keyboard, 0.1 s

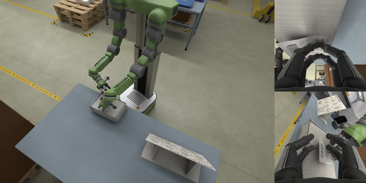R -207 1026 713, 61 33 -72, -30 -75 -60, 32, tips 19 -24 146, 18 24 146, -18 24 147, -18 -25 146. L -259 1051 616, -39 90 18, -44 -1 -90, 0, tips 18 4 146, 18 -6 146, -18 -7 146, -18 3 146. Base. Camera 1959, 2 80 59, 100 -2 0

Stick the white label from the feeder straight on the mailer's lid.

R> d2 r1 w4 x1 ring 0 1 0
